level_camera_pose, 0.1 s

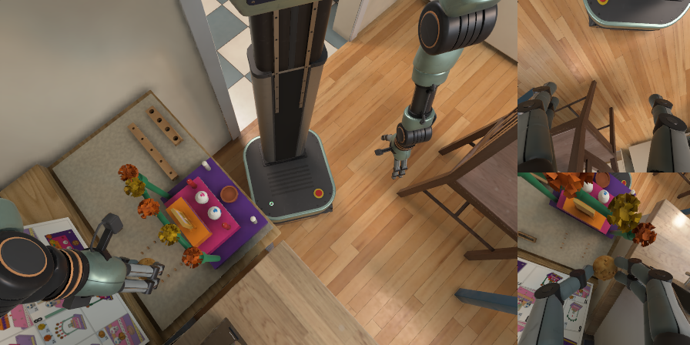R -244 506 -15, 15 99 1, 94 -14 -30, 28, tips 0 -22 145, 12 22 147, -12 22 146. L 414 967 357, 11 99 6, -20 -4 98, 126, tips 0 75 145, 12 -74 147, -12 -74 147. Base. Camera 1592, -6 95 30, 100 7 0
R439627246515599501594486470028t500500500i500500500m500500500 L603742339511599506480496598126t500500500i500500500m500500500 B500500500

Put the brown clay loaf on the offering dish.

R450618251518598505594484471013t500505498i500495499m500497499
